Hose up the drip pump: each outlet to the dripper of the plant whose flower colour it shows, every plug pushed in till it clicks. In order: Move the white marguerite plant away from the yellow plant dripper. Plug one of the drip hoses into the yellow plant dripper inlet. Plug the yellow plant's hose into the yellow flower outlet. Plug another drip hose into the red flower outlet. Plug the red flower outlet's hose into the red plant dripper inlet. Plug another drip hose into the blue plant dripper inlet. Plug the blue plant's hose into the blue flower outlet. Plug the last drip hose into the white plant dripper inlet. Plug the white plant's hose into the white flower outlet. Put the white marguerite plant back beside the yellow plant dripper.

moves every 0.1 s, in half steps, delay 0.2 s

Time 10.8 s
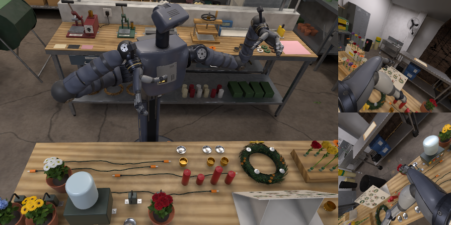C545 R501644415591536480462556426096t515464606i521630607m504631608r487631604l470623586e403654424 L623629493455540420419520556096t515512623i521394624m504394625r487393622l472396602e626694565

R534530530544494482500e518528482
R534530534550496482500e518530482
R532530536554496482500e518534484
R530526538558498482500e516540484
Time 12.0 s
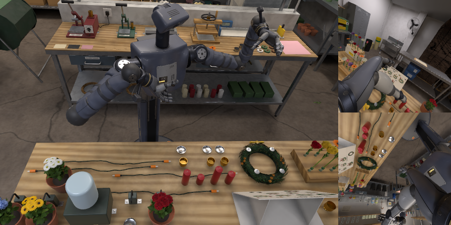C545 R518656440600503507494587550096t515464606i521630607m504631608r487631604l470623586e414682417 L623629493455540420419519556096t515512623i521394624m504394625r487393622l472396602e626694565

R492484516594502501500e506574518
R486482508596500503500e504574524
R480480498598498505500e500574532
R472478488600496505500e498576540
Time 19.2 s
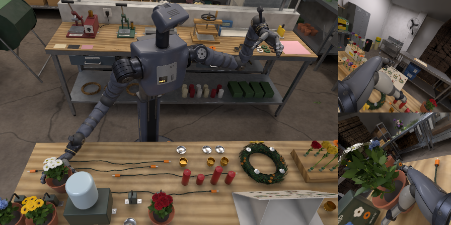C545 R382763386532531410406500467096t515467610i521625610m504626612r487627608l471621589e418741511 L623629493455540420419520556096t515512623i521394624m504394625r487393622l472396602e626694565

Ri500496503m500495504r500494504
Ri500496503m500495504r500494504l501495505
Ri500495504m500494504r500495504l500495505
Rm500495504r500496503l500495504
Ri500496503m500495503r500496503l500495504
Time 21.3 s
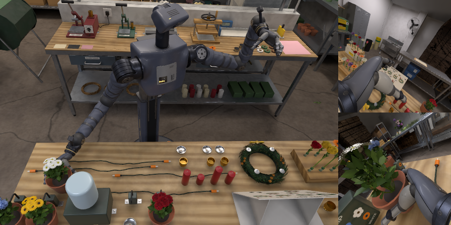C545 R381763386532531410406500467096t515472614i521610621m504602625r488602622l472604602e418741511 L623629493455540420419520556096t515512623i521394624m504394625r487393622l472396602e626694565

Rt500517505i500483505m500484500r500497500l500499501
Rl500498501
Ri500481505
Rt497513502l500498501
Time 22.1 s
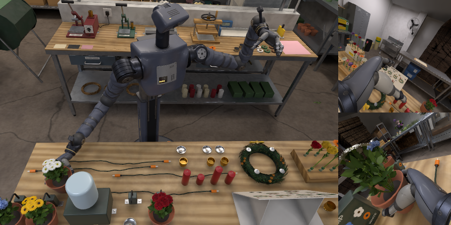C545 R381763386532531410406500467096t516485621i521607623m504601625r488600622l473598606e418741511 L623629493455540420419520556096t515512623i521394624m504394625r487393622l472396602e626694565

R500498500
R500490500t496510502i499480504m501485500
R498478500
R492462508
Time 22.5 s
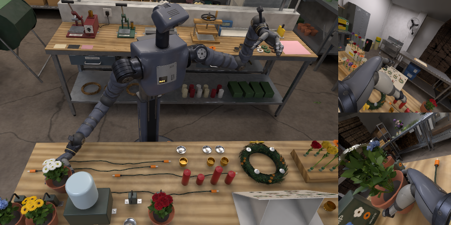C545 R382762386532531410406500467096t514485621i521607623m504600626r488600622l473596607e418741511 L623629493455540420419520556096t515512623i521394624m504394625r487393622l472396602e626694565

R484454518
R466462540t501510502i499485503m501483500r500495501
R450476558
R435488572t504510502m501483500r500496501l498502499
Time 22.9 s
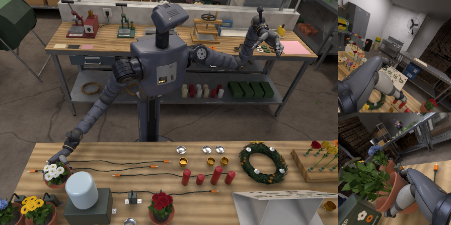C545 R376755391531532411406500467096t511485621i520601625m503599626r488599622l473596606e414737515 L623629493455540420419519556096t515512623i521394624m504394625r487393622l472396602e626694565

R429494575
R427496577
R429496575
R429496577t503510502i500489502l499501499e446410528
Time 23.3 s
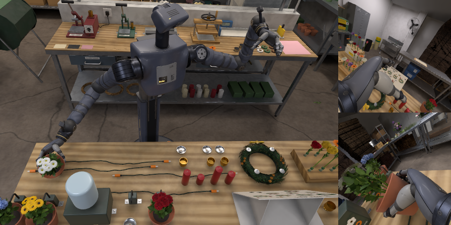C545 R363754405532531410406500467096t513485621i520600625m503598626r487597622l473596607e400720528 L623629493455540420419520556096t515512623i521394624m504394625r487393622l472396602e626694565

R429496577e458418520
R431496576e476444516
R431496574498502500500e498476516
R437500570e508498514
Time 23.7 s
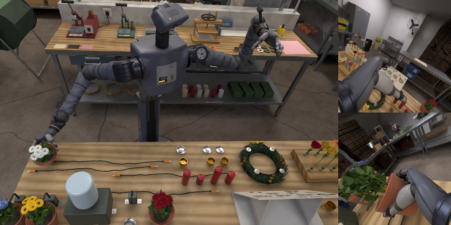C545 R346754423532531410406500467096t515484621i520600625m503597626r487597622l473594607e391703533 L623629493455540420419520556096t515512623i521394624m504394625r487393622l472396602e626694565

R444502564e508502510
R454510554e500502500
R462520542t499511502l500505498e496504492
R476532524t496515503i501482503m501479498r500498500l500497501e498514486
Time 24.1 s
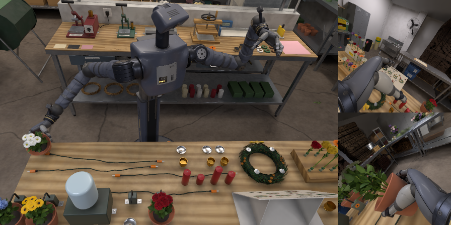C545 R336755435531531410406500467096t518484621i520600625m503597626r488596623l473594608e392702535 L623629493455540420419519556096t515512623i521394624m504394625r487393622l472396602e626694565

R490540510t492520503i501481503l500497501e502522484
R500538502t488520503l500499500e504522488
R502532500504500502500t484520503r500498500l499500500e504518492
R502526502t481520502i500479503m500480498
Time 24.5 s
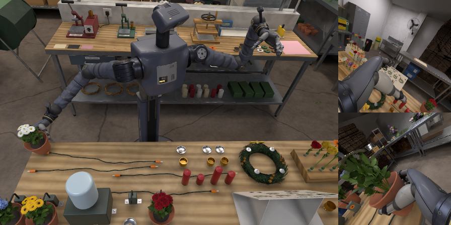C545 R333759438531528409405500467096t529486622i521601625m505596626r488594622l473592608e391705532 L623629494455540420419520556096t515512623i521394624m504394625r487393622l472396602e626694565

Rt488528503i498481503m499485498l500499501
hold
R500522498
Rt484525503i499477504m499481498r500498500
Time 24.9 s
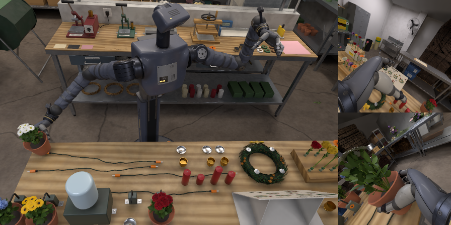C545 R333760439531529409405500467096t533490622i522604624m506599626r488594622l472592608e392706531 L624629494454540420419519556096t515512623i521394624m504394625r487393622l472396602e626694565

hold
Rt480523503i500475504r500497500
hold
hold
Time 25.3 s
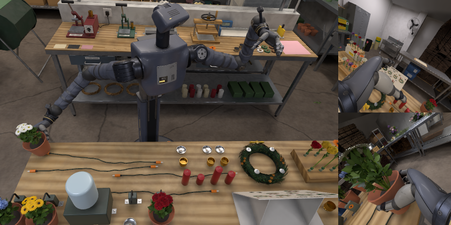C545 R332761438531529409405500467096t534490622i522605624m505599626r487593622l473592608e392706531 L623629494455540420419519556096t515512623i521394624m504394625r487393622l472396602e626694565

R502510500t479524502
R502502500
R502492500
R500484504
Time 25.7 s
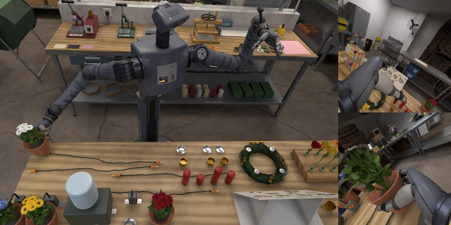C545 R333760438531529410406500467096t532490622i521605624m505599626r487594622l473592608e391705532 L623629493455540420419519556096t515512623i521394624m504394625r487393622l472396602e626694565

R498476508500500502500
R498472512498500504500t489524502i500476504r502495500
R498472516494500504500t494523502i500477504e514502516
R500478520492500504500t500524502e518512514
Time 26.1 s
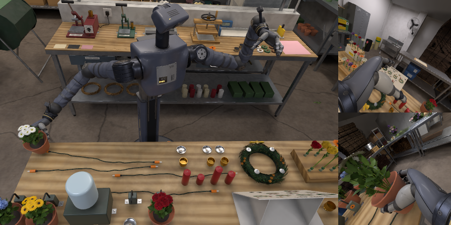C545 R332756440531530410405499467096t519490623i521604624m504601625r486598621l473592608e392702535 L623629493455540420419520556096t515512623i521394624m504394625r487393622l472396602e626694565

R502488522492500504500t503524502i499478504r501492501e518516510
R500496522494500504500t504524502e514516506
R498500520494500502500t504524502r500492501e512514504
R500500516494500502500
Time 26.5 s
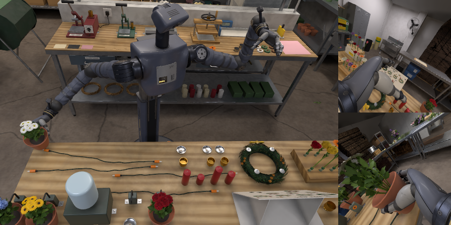C545 R332754444530527409406495468096t522489623i521604624m504600625r486597621l473592608e395705537 L623629493455540420419520556096t515512623i521394624m504394625r487393622l472396602e626694565

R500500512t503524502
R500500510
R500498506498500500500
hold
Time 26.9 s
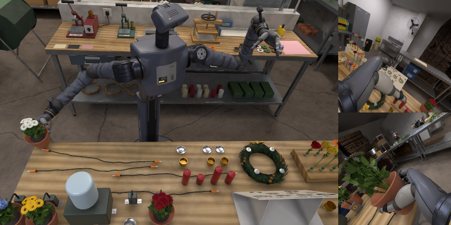C545 R332754447530525408406493468096t526489623i520604625m503599626r486595621l473592608e397706537 L623629493455540420419520556096t515512623i521394624m504394625r487393622l472396602e626694565

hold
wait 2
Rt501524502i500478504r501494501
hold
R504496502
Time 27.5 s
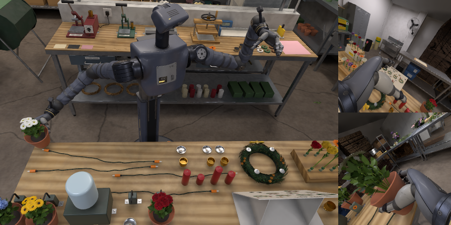C545 R332754447530525408406493468096t528489623i520604625m503599626r486594621l473592608e397707537 L623629493455540420419520556096t515512623i521394624m504394625r487393622l472396602e626694565

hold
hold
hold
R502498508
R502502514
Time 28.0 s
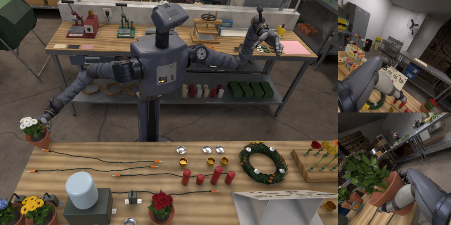C545 R332754447530525408406493468096t529489623i520604625m503599626r486594622l473592608e397707538 L623629493455540420419520556096t515512623i521394624m504394625r487393622l472396602e626694565

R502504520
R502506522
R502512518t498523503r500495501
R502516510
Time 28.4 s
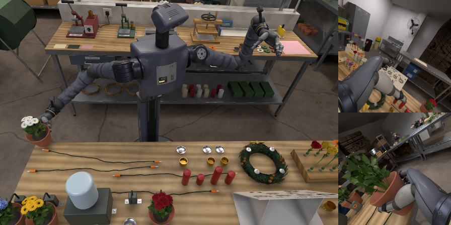C545 R332755451530525408406493468096t529489622i520604625m503599626r486594622l473592608e398707539 L623629493455540420419520556096t515512623i521394624m504394625r487393622l472396602e626694565

R502516504
R502514500
R500512500
R502508500
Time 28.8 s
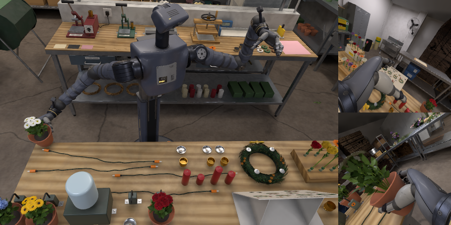C545 R332760452530525408406493468096t528488622i520603625m503598626r485593622l473592608e398709537 L623629493455540420419520556096t515512623i521394624m504394625r487393622l472396602e626694565

R502502498
R502498492
R502496484
R502498480
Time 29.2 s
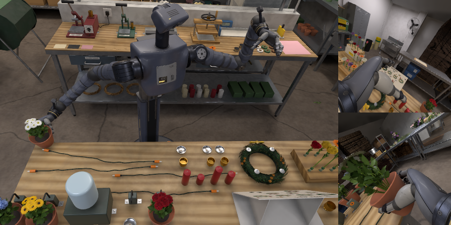C545 R332761451530525408406493468096t528487622i520603625m503598626r485593622l473592608e398710536 L623629493455540420419520556096t515512623i521394624m504394625r487393622l472396602e626694565

R502498476
R504496474
R504496472t500524503i500481503m502484499r501497500
R504496470
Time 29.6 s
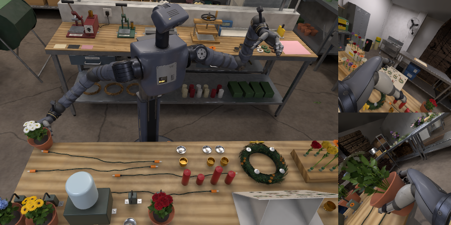C545 R333761446530525408406493468096t528487622i520602625m503598626r485593622l473592608e397711534 L623629493455540420419520556096t515512623i521394624m504394625r487393622l472396602e626694565

R504498470
R502498474498500500500
R500502486494500498500
R500508496488500496500
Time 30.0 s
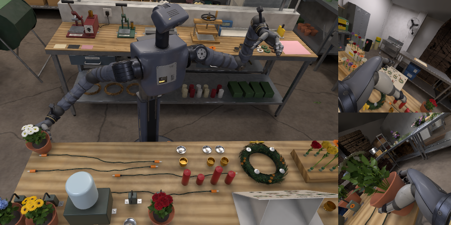C545 R333761439530524408406493468096t528487622i519602625m503598626r485593622l473592608e396712532 L623629493455540420419520556096t515512623i521394624m504394625r487393622l472396602e626694565

R498510506486500496500
R500510508486500496500
R500508508488500496500
R500508508490500498500
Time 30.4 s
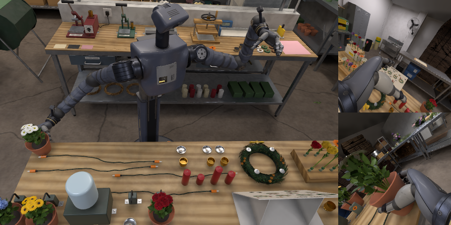C545 R333763440530514406405492468096t529488622i520603625m503598626r485593622l473592608e397717528 L623629493455540420419520556096t515512623i521394624m504394625r487393622l472396602e626694565

R500508506492500498500t497524503m502483499r500496500
R500506506494500498500
R498504504496500498500
R498504504496500498500
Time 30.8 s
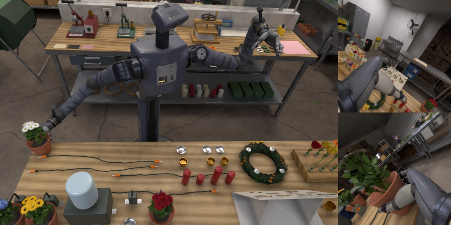C545 R333764442531509405405492469096t530488622i520602625m504597626r485592622l473592608e398720525 L623629493455540420419520556096t515512623i521394624m504394625r487393622l472396602e626694565

hold
R498504502
Rt495523503i500481503r500496501
hold
